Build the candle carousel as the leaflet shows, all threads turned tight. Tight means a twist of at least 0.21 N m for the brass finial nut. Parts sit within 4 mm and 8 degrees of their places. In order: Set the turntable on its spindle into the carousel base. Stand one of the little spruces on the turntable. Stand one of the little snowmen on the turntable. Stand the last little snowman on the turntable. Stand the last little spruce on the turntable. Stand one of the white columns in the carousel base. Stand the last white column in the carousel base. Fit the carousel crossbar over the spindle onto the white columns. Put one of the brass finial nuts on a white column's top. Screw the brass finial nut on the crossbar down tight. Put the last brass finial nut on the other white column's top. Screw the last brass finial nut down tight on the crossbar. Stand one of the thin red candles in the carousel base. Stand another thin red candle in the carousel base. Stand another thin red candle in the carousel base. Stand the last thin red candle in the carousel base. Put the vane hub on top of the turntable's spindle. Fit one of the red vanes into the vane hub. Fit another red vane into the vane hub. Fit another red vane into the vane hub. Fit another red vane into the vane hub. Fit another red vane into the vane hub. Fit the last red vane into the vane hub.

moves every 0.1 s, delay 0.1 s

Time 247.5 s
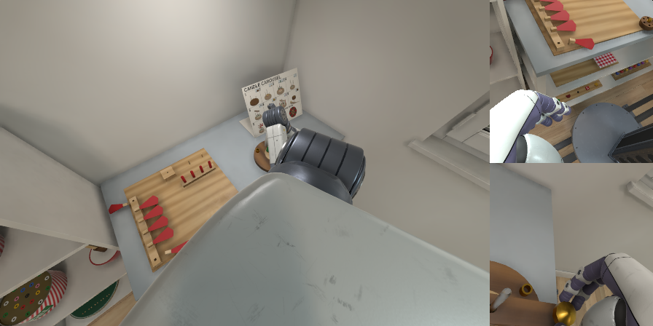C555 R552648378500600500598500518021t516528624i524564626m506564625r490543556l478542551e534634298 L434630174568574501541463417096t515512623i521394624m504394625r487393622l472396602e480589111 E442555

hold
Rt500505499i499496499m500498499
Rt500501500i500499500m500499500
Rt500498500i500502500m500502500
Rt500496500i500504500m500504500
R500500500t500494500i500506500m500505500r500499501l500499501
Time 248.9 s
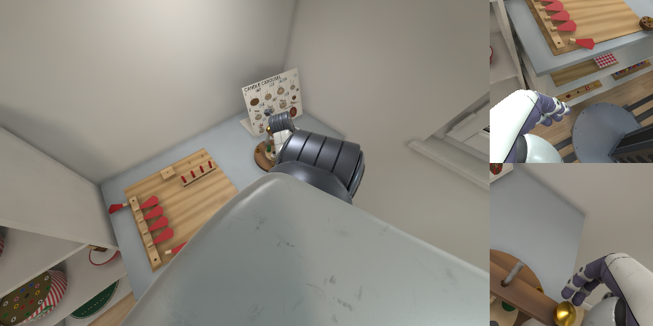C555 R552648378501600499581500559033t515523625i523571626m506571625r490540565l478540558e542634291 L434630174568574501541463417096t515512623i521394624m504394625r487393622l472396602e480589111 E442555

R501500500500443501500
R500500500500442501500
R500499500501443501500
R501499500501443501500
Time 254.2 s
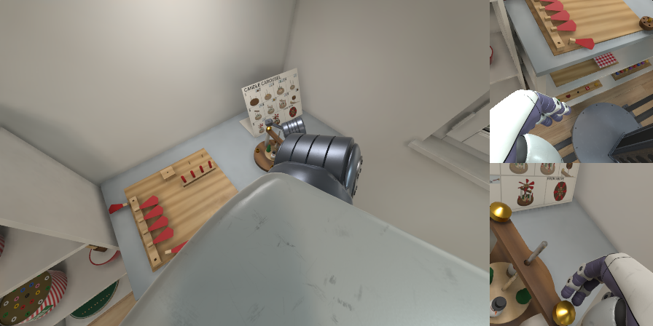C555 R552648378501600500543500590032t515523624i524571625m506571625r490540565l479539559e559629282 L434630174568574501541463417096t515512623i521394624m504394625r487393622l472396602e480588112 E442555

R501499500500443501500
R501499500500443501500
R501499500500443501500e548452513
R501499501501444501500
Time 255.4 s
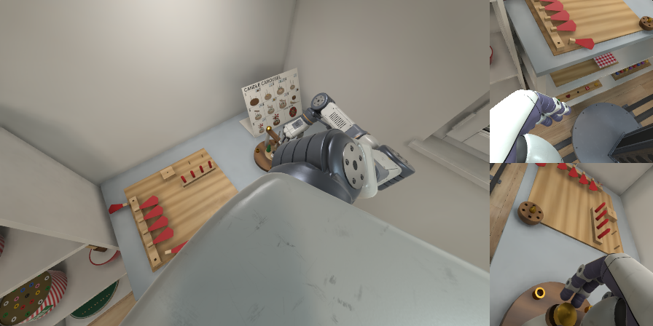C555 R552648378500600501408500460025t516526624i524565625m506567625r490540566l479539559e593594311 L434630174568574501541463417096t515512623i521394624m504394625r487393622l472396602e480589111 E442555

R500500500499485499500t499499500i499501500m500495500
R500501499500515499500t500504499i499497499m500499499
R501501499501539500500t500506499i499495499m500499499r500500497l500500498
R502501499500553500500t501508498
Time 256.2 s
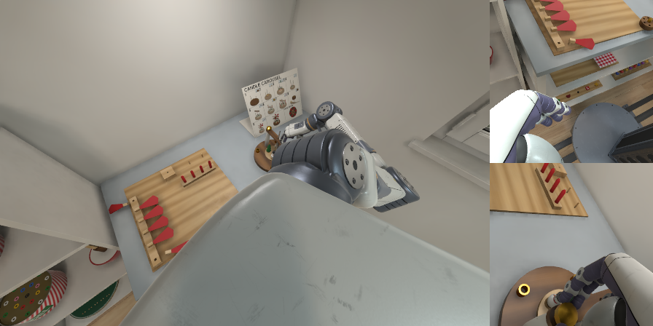C555 R552648378500600500405500531021t515528624i524564626m506566625r490540562l479539556e593600298 L434630174568574501541463417096t515512623i521394624m504394625r487393622l472396602e480589111 E442555

R500500500500556500500r500500497l500500498
R500500500500556500500l500500498e480525467
R500500500500556500500r500501497l500500498
R500500499500556499500e454542484
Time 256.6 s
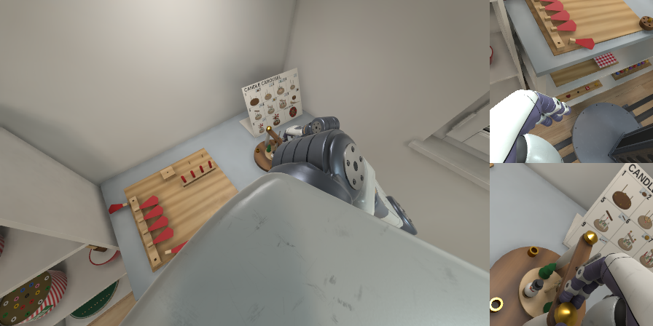C555 R552648378500600500456500590021t515528624i524564625m506566625r490540559l479540553e589607281 L434630174568574501541463417096t515512623i521394624m504394625r487393622l472396602e480588111 E442555

R500500499500557499500
R501500499500557499500i499494499r499501499l500501499
R501500499500557499500
R501500499499557499500
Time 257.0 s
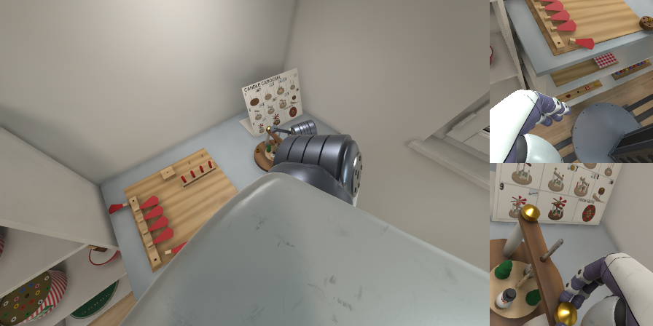C555 R552648378500600501534500594021t516529624i524565625m507566625r490541557l479540552e568625277 L434630174568574501541463417096t515512623i521394624m504394625r487393622l472396602e480589111 E442555

R500500499499557500500t500506499r500501499l500501499
R500500499499557500500e446513540
R500500499499555499500
R500500499499539499500
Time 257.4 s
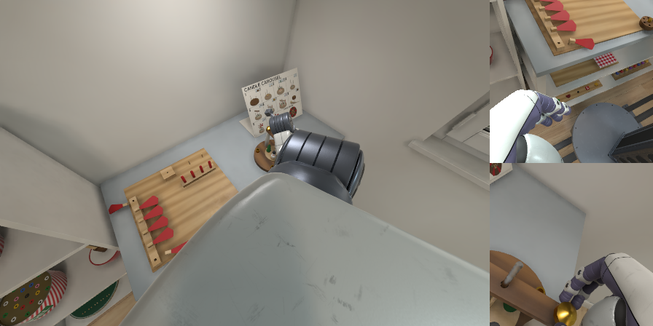C555 R552648378499600501591500541021t516528624i524564626m507565625r490542556l478542551e543634289 L434630174568574501541463417096t515512623i521394624m504394625r487393622l472396602e480589111 E442555

R499500499499517499500
hold
hold
hold
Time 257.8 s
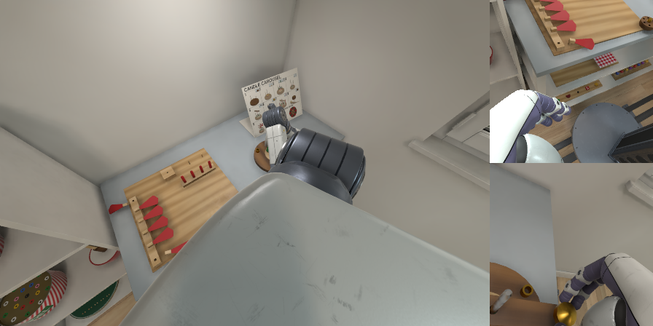C555 R552648378500600501599499517021t516528624i524564626m507565625r490542556l478542551e534634297 L434630174568574501541463417096t515512623i521394624m504394625r487393622l472396602e480589111 E442555

Rt500504499i499496499m500498499r500501500
Rt500501500i500499500m500499500r500501500
Rt500498500i500502500m500502500r500499500
R500500499t500496500i500504500m500504500r500499500
Rt500495500i500504500m500505500
Rt500497500m500503500
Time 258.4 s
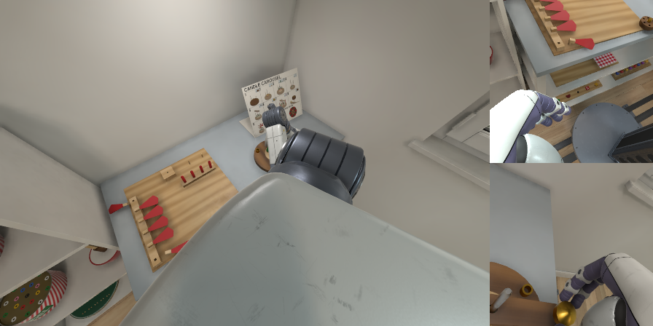C555 R552648378500600501599499517025t516526624i524567626m507567625r490542556l478542551e534634298 L434630174568574501541463417096t515512623i521394624m504394625r487393622l472396602e480589111 E442555

Ri500503500r500499502l500499501
Rt499499500r500499506l501497503
R500500500499492500500l501498505
R500499500499472500500e527499479
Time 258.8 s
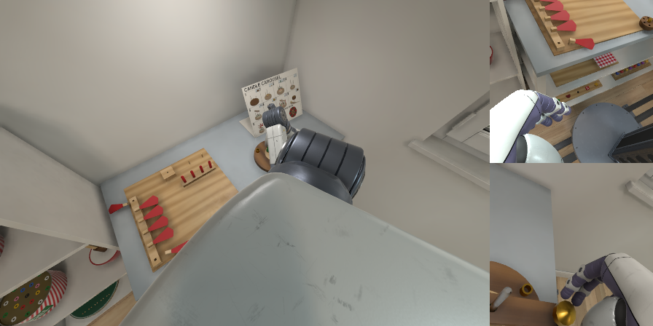C555 R552648378500600500599500517032t516523624i524570626m507570625r490541558l478540552e534634298 L434630174568574501541463417096t515512623i521394624m504394625r487393622l472396602e480589111 E442555

R501498499500453500500r500500502l500500502
R502498499500445501500m500501500r500500502l500500502
R501499499500444501500r500500502e556484464
R500499500500443501500r500500502
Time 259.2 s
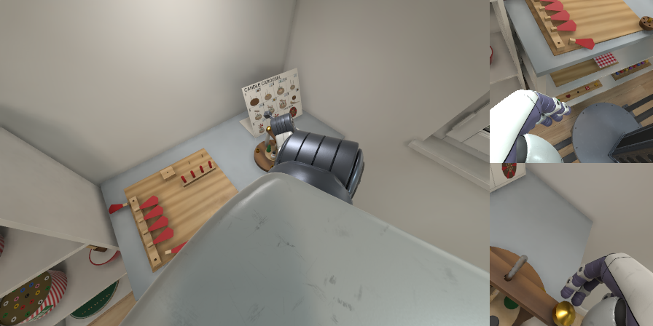C555 R552648378500600499568500573033t515523624i524571626m507571625r490541563l479539557e555631284 L434630174568574501541463417096t515512623i521394624m504394625r487393622l472396602e480589112 E442555

R500499500501443501500r500500502l500500502
R500499500501443501500
R501499500501443501500
R501500500500443501500r500500501l501500501
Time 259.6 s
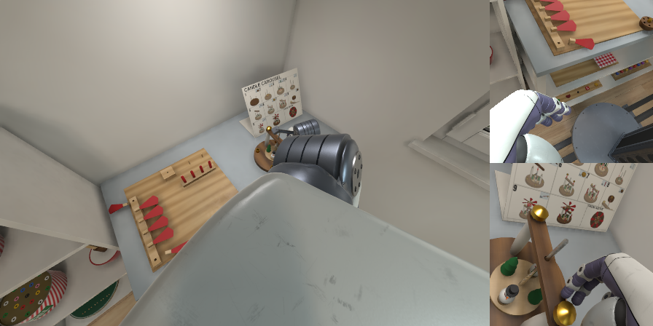C555 R552648378501600499505501600033t515523624i524571626m507571625r490541565l478539558e573621277 L434630174568574501541463417096t515512623i521394624m504394625r487393622l472396602e480589111 E442555

R501500500500443501500e545455519
R501499501500443501500
R500499502500444502500e519473537
R500499502500443501500
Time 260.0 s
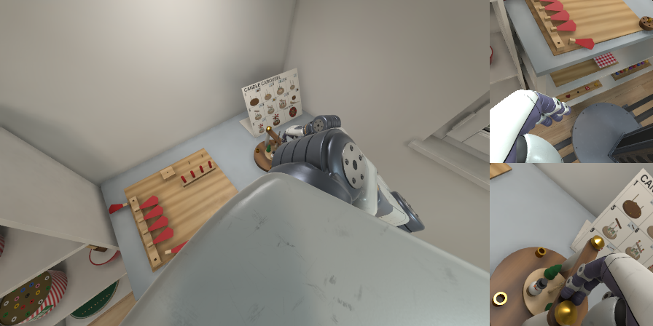C555 R552648378501600499431501572033t515523624i524571626m507571625r490541566l479539559e592603284 L434630174568574501541463417096t515512623i521394624m504394625r487393622l472396602e480589111 E442555

R500499501500443501500
R500500501500443501500
R500501501500443501500t500509500i499493499m500491500
R500501501500444500500t500510500m500490500
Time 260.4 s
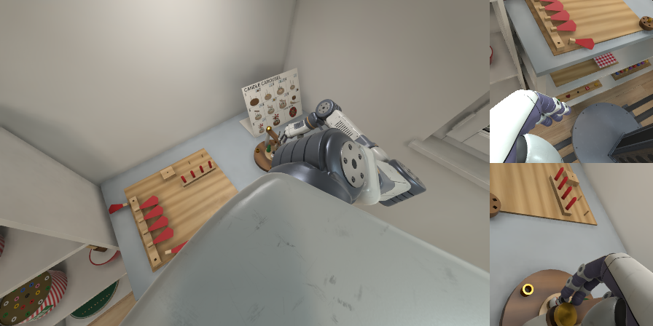C555 R552648378500600500400500500033t515523624i524571626m507571625r490541566l479539559e595595303 L434630174568574501541463417096t515512623i521394624m504394625r487393622l472396602e480589111 E442555

R500501501500452500500t500505500i500494500m500495500
R500501501500472500500t499499499i500496500m500500499
R500501500500499500500t499503499i500500499m500497499
R500501499500528500500t500508498i499498499m500495499r500500498l500500499
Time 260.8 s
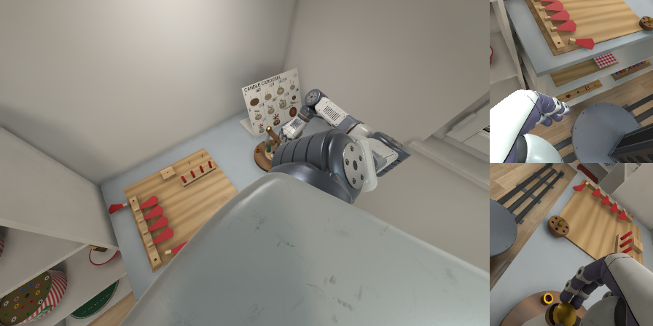C555 R552648378499600500420500440023t516527625i524565626m507566626r490541566l479539559e591589320 L434630174568573501541463417096t515512623i521394624m504394625r487393622l472396602e480589111 E442555

R501500499500548500500t501511498i499498499m499494499r500500497l500500497e510516459
R501500499500555500500
R501500499500557500500i500497499r500500497l501500497
R500500499500557500500r500500497l501501498
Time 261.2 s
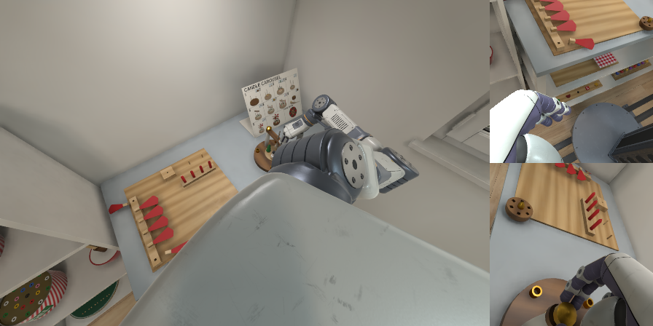C555 R552648378500600500400500490022t515528624i523565625m506565626r490541564l479539557e594594306 L434630174568574501541463417096t515512623i521394624m504394625r487393622l472396602e480589111 E442555

R500500499500557500500l501501498e490528448
R500500499501557500500r500500497l500500498e482532452
R500500499501558500500
R499500499501557500500t503509498i499496499r500500497l500500498e469533468
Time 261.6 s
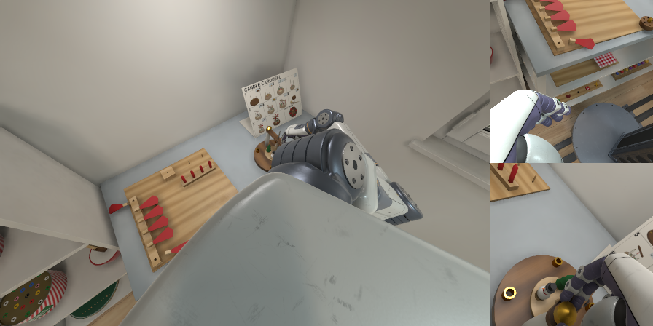C555 R552648378500600500424500565021t515529624i524565625m506565626r490540561l479540554e591604286 L434630174568574501541463417096t515512623i521394624m504394625r487393622l472396602e480589111 E442555

R499500499500556500500
R499500499500555500500e457537490
R499500500500554499500t503508498i499495499m500493497r499501498l500501499
R500500500500554499500
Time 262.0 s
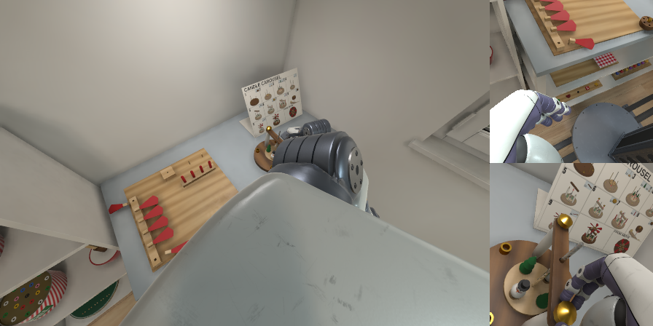C555 R552648378499600500492500600021t515529624i524566625m506565626r491540558l479540552e577618277 L434630174568574501541463417096t515512623i521394624m504394625r487393622l472396602e480589111 E442555

R499500500500556499500
R499500500500558499500t501508498m500495498r500501499l500501499
R499500500500557499500
R500500500500557499500
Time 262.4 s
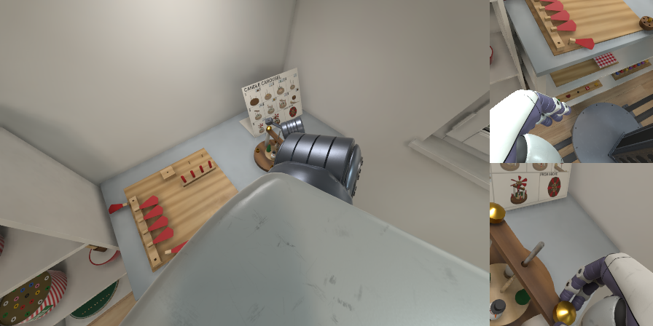C555 R552648378500600500565500576021t517529624i524566625m506564625r490541557l478541551e554631284 L434629174568574501541463417096t515512623i521394624m504394625r487393622l472396602e480589111 E442555

R500500500500553499500
R499500500500534499500
hold
hold
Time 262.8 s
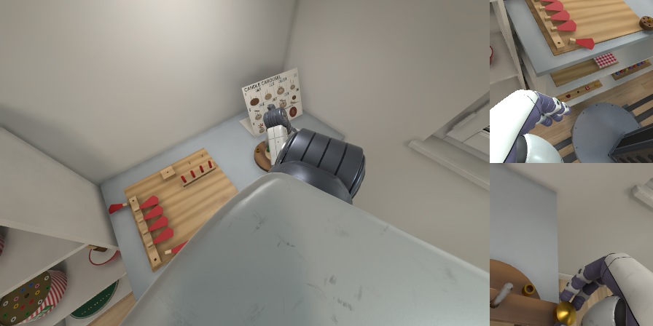C555 R552648378500600500598500519021t516529624i524565625m506565625r490542556l478542551e535634297 L434629174568574501541463417096t515512623i521394624m504394625r487393622l472396602e480588111 E442555

hold
Rt500508498r500501500
Rt500504499i500498499m500498499
Rt500499500i500501500m500501500r500499500
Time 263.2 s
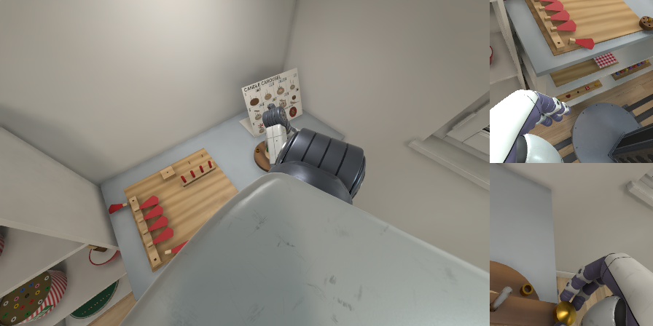C555 R552648378500600500598500518021t516529624i524565625m506564625r490542556l478542551e534634298 L434629174568574501541463417096t515512623i521394624m504394625r487393622l472396602e480589111 E442555

Rt500497500i500502500m500502500r500499500
Rt500496500i500504500m500504500
Rt500496500i500504500m500504500
Rt500497500m500504500
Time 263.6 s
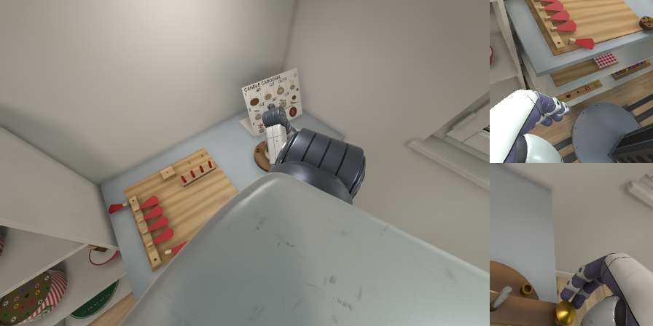C555 R552648378500600500598500518028t516525624i524569625m506568625r490541556l478542551e534634298 L434629174568574501541463417096t515512623i521394624m504394625r487393622l472396602e480589111 E442555

Ri500501500r500499502l501498503
Rt499499500r500499506l500498505
R500499500500487500500l500499504
R500498500500466500500l500499502
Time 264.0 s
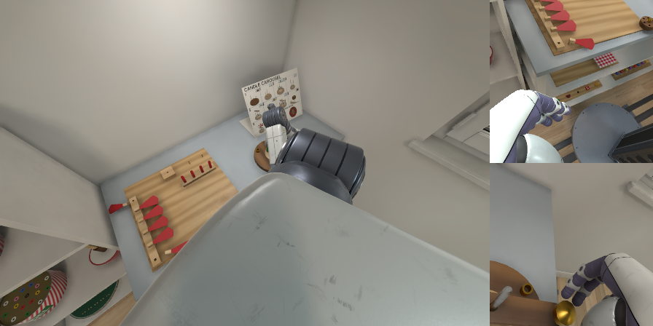C555 R552648378500600500598500519032t516523624i524570625m506571625r490540560l478540554e534634298 L434629174568574501541463417096t515512623i521394624m504394625r487393622l472396602e480589111 E442555

R501498499500452500500r500500502l500500502
R502498498500447500500r500500502
R501499499500445501500r500500502e556483465
R500500500500445501500r500500502l501500502
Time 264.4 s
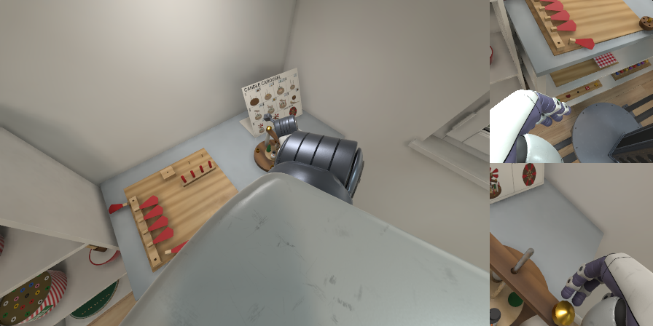C555 R552648378501600500565500576032t515523624i524570625m506571625r490540563l478539557e548633286 L434630174568574501541463417096t515512623i521394624m504394625r487393622l472396602e480589112 E442555

R500500500500446501500r500500502
R501499500501445501500t500501500m501499500l501500502
R501500500501445501500t500505500i500490500m501495500
R501501500500446501500
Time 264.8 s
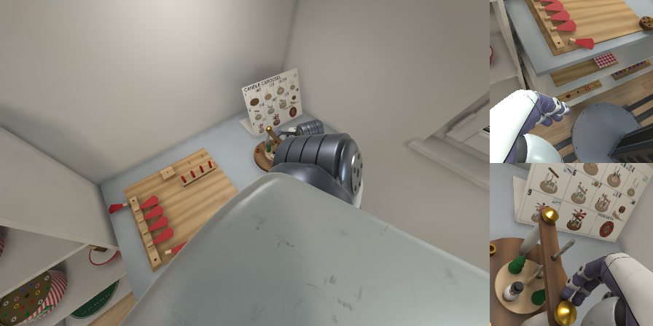C555 R552648378501600500493500600032t515523624i524570625m506570625r490540566l479539559e572622277 L434630174568574501541463417096t515512623i521394624m504394625r487393622l472396602e480589111 E442555

R501501501500459501500t500505500i500496500m500494500
R501500501501480501500t500504500i499502499m500500499
R500500499501508501500t499501500
R499500499500534500500t500504499i499495499m500498499e472527488
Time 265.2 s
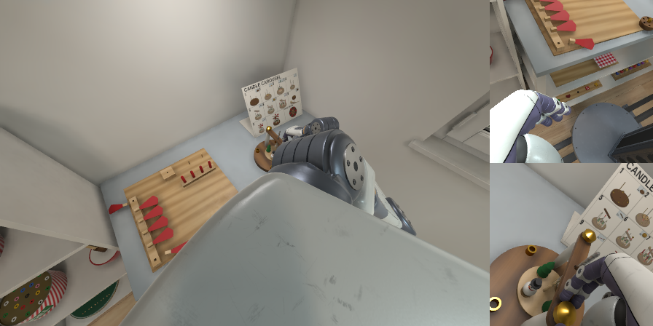C555 R552648378500600500450500587024t516528625i524567625m507567625r490540566l479539559e588608280 L434630174568574501541463417096t515512623i521394624m504394625r487393622l472396602e480589111 E442555

R499500499500549500500t500506498i499491499m500494499r500500497l500500498
R499500501500553500500t501506498
R500501501500555500500t501507498l501500497
R501501500500555500500i499494499r500500497
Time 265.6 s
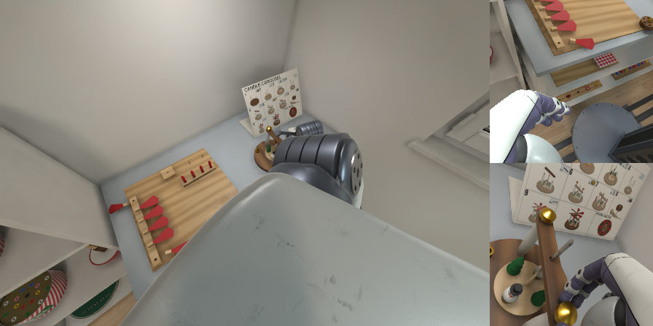C555 R552649378500600500515500599021t515529624i524564625m507566625r490540563l479539557e573621276 L434630174568574501541463417096t515512623i521394624m504394625r487393622l472396602e480589111 E442555

R501500499500555499500i499496499l501501498
R500500499499555499500i499495499r500500497l500500498
R500501500499555499500r500500497l500500498
R500500499499554500500e451506541
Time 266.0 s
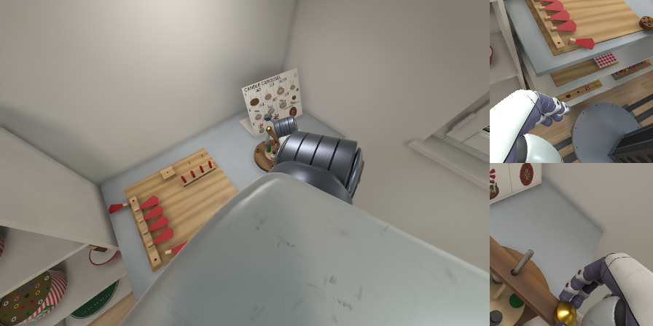C555 R552649378500600501580500560021t515529624i524565626m507566626r490540560l479540555e548633285 L434630174568574501541463417096t515512623i521394624m504394625r487393622l472396602e480589111 E442555

R500500499499541499500r500501497l500501498
R500500499499521499500
hold
Rr499501499l500501498
